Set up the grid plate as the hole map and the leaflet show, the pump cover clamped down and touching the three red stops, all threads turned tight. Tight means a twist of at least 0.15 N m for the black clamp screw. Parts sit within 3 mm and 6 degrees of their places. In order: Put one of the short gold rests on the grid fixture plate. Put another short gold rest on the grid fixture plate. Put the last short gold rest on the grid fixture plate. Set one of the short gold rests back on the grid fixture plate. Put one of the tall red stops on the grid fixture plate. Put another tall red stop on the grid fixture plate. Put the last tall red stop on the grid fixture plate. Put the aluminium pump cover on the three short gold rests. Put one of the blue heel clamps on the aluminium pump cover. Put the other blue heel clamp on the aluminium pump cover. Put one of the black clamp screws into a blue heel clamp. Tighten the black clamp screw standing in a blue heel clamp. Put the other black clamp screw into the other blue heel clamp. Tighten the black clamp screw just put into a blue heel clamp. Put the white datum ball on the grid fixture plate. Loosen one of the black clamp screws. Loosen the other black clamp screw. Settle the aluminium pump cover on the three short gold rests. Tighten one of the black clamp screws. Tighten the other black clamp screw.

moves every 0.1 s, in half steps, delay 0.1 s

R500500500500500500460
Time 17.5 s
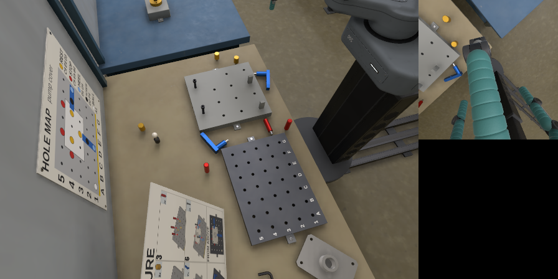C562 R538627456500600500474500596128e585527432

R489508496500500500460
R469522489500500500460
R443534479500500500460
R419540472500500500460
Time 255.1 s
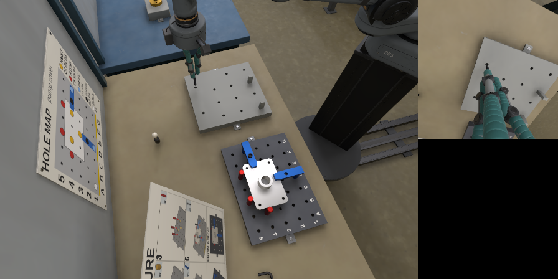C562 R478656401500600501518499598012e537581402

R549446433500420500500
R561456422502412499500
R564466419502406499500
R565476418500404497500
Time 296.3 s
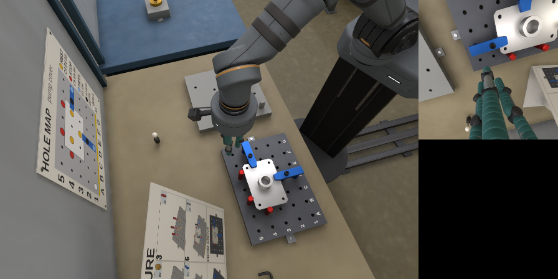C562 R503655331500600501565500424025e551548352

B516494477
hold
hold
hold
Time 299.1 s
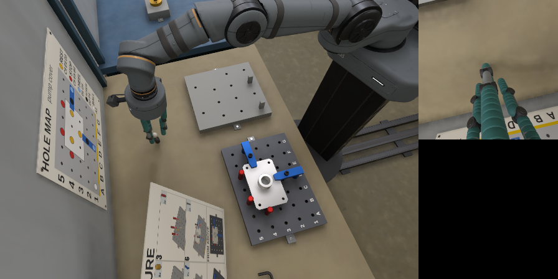C562 R448669347490599496571504429038e511583367

R496528498
R496520498
R497510500
hold
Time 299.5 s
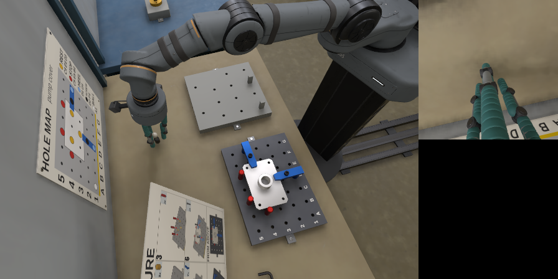C562 R447674347490599496571505429038e510588367

hold
hold
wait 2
R502500499
hold
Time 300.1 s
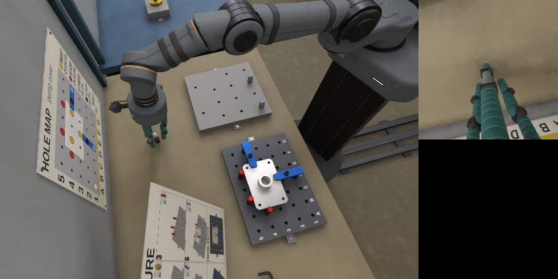C562 R447674347490599496571505429038e510589367

hold
hold
R501500502500500500462
hold
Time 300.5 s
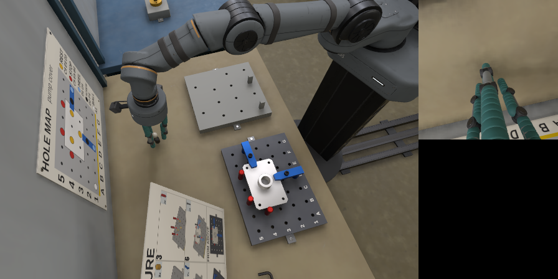C562 R447674347490599496571505429038e510588367

hold
hold
hold
hold
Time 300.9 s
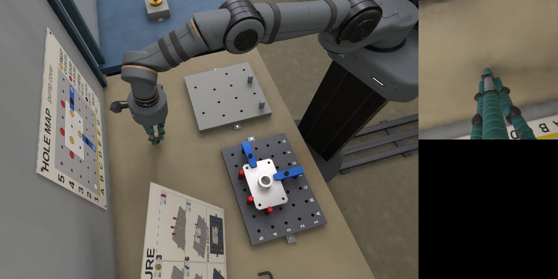C562 R448674347490599496571505429018e510588367

hold
hold
hold
hold
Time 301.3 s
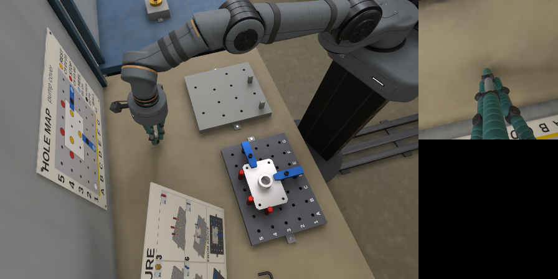C562 R447674347490599496571505429016e510588367

hold
hold
R500482500
R503460498500498500500
R523440490502494499500
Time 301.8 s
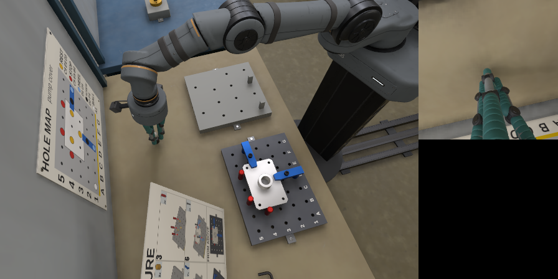C562 R447673347490599496571505429016e510587367

R542432479502488499500
R565436466504486499500
R583448457503486498500
R592460453503484498500
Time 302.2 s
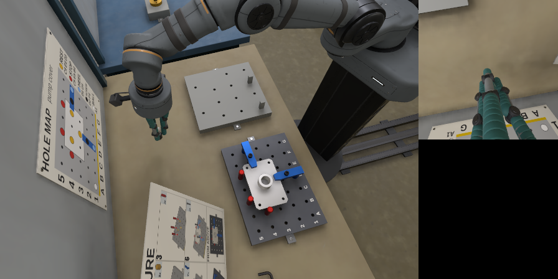C562 R455660343489599496576505435016e517570364

R594468451503482498500
R596476450505482496500
R596480450503482495500
R597484449502482496500
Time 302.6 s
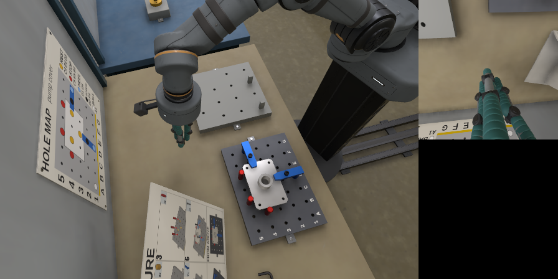C562 R475652333490599497583506445016e531554357

R597488449502482496500
R597492449503482498500
R597494449503482498500
R599498448502480496500e553476476
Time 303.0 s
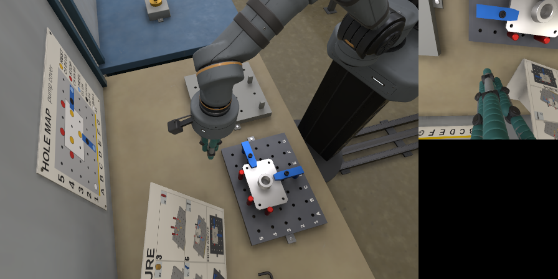C562 R496650322492600497590506457016e545546350

R597500449502480496500
R596502450502482496500
R596504447500482497500
R596506447502482499500
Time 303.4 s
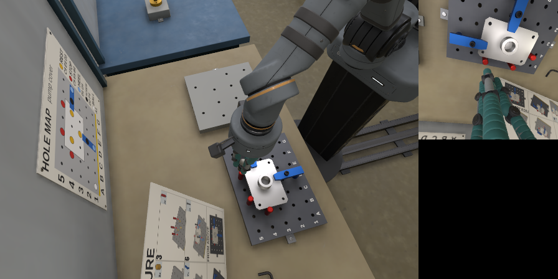C562 R517649311494600497595505470016e557541344

R597510449502482499500
R596514450500482497500
R593518450500482497500
R593524450500484497500
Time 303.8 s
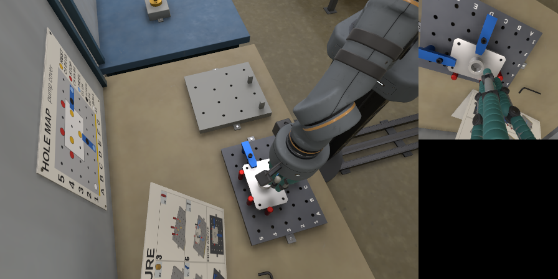C562 R537652300495600497598504483016e569540337

R591530451500484497500
R585540456502484499500
R574548462502486499500
R549548474499492498500
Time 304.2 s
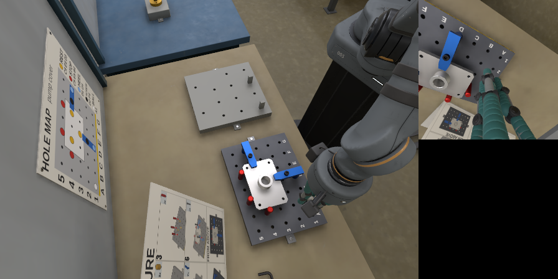C562 R557658290497600498600503496016e578542328

R523540487499496498500
R508522497499498498500
hold
hold
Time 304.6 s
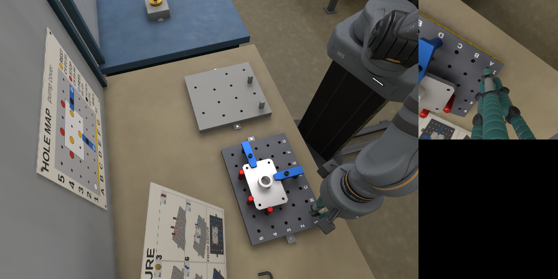C562 R564667286498600498600502500016e580547321

hold
R500506503502500499500
R500510503503500498500
R501510502
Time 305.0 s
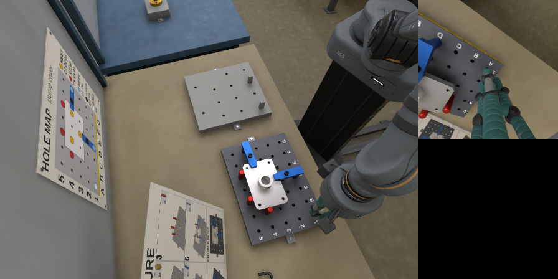C562 R564667286498600498600502500016e580547321

R500508500
R500508500
R500510500
R500512500
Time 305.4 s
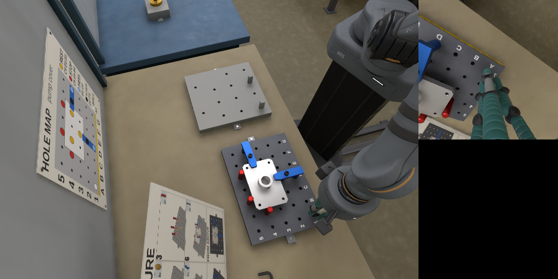C562 R564669286499600499600501500016e579548320

R500514500
R500512500
R500510500
R500506500
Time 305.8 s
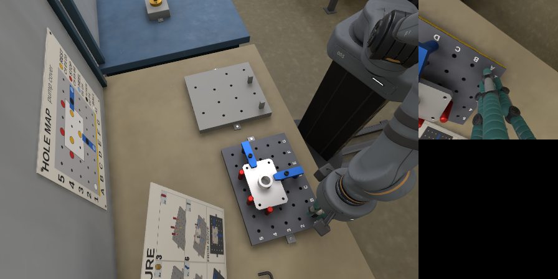C562 R564672286499600499600501500016e579550318

hold
hold
R500502500502500499513
hold
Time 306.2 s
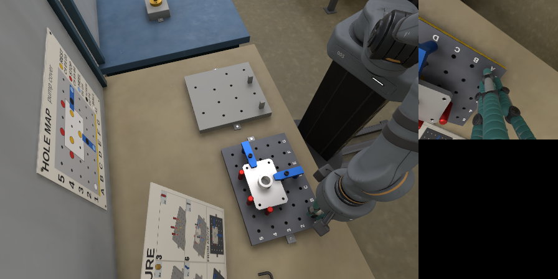C562 R564673286499600499600501500016e579550318

R500502500500500500500
hold
hold
R500498500
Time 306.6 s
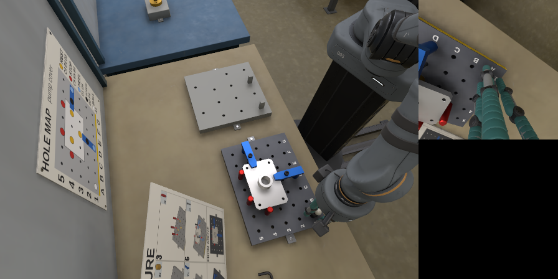C562 R564673286499600500600501500029e578551318

hold
hold
hold
R500484500500500500540
R500466500500500500540
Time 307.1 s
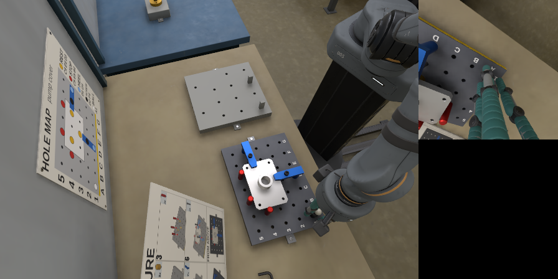C562 R564673286499600500600501500029e579551318

R501456502500500500540
R501454502500500500540
R500450500500500500538
R500446500
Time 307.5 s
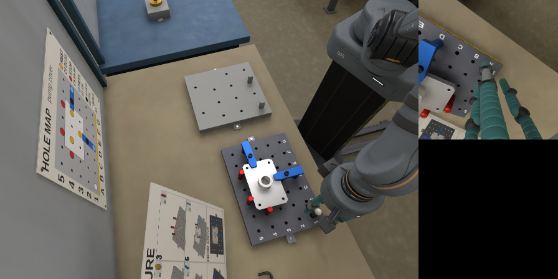C562 R564664287499600499600501500050e581546322

R500434500
R500424500
R500432500
R500452500502500499500
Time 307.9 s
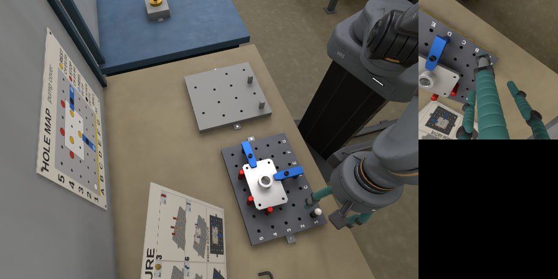C562 R564650286499600499600501500080e584539329

R499476498
hold
R498500501
hold
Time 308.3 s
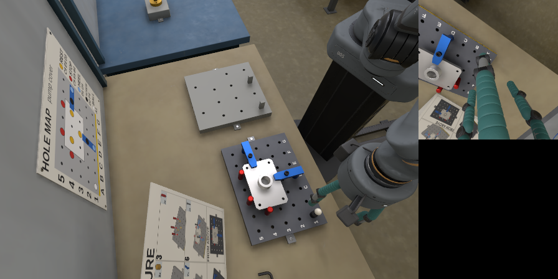C562 R564643286499600499600501500080e585537332

hold
hold
R491506515500504500460
R479512532500508500460
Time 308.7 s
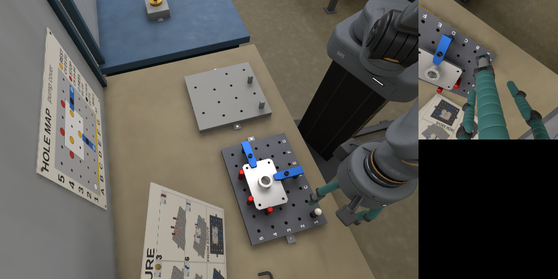C562 R564643287499600499600501500080e585537332

R464514551500514500460
R457516565502520499460
R452518571502522499460
R451522574502522499465
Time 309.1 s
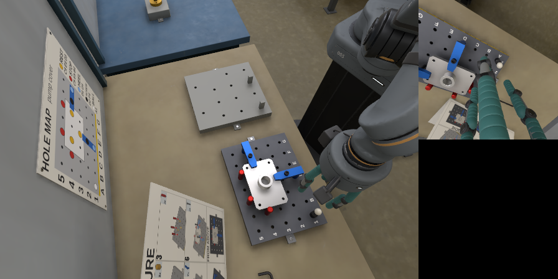C562 R557646297499600500599501490061e581536337

R454532567500522500500
R462544555500520500500
R479546535502514499500
R490538516503508500500
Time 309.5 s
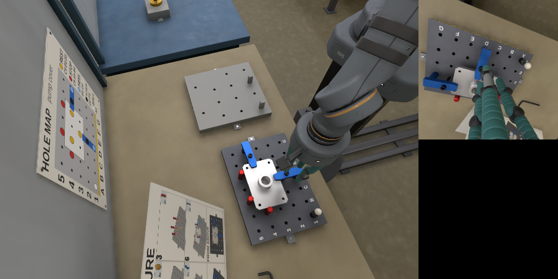C562 R548653311500600499597500474026e573536342

R498522504
hold
hold
hold
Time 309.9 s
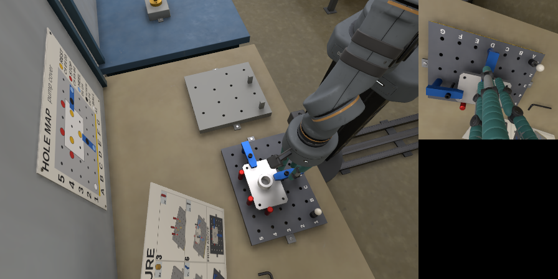C562 R547659313500600501596500471026e570538340

R499514498
R499528496
R499528498
R500518500
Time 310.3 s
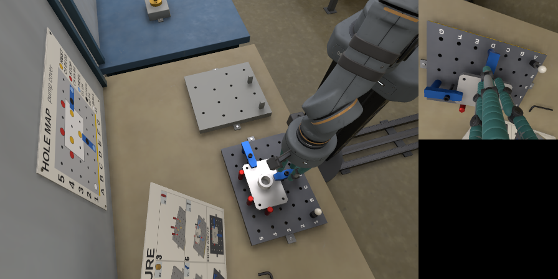C562 R547662312500600501596500471026e569540338

R500508500
R500502500498500501500
hold
hold
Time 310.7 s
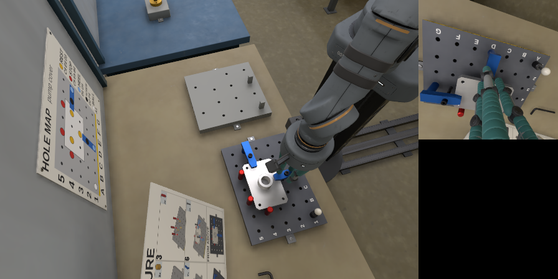C562 R546664312500600500596500471026e568541336

R500500500500500500474
hold
hold
hold
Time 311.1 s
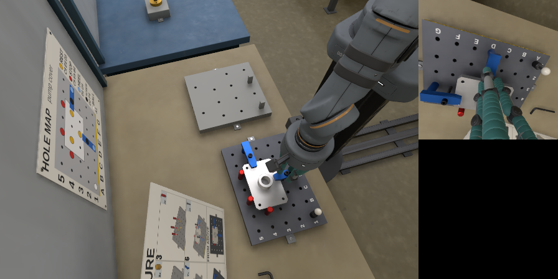C562 R546664312500600500596500471019e568541337

hold
hold
hold
hold
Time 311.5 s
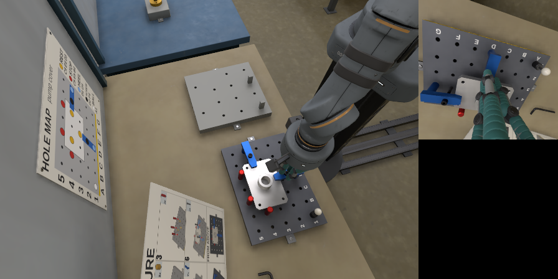C562 R546664312500600500596500471012e568541337

hold
hold
hold
hold
R499500498500492500500
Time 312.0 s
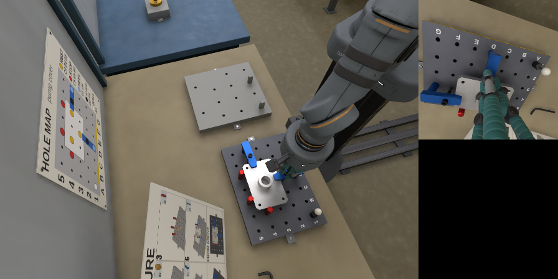C562 R546664312500600500596500471011e568541337

R499500498500452500500
R499500498500406500500
R499500498500384500500
R500500497500382500500
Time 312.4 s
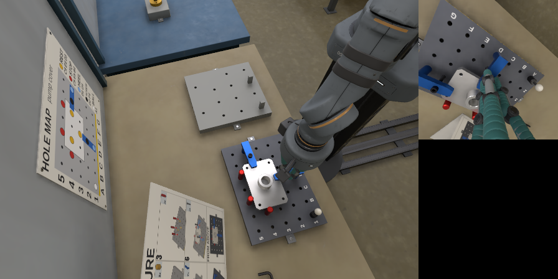C562 R546664313500600500599500515012e567541337

R499500498498382501500
R499500498498382501500
R499500498500382500500
R499500498500380500500
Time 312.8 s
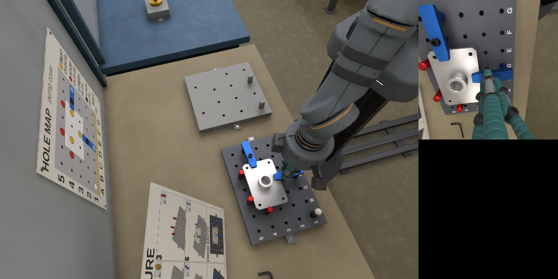C562 R546664312500600500552500585012e565541338

R499500498500380500500
R499498498498382501500
R499498498500382500500
R499500498500390500500
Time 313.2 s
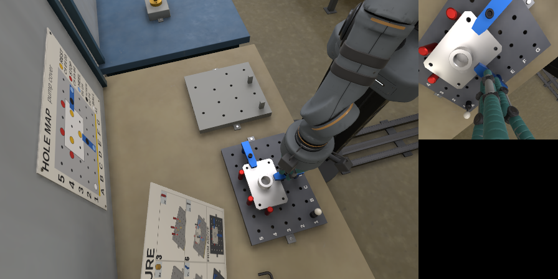C562 R546664313500600500468500595012e564541339

R500500497500430500500
R500500497500474500500
hold
hold
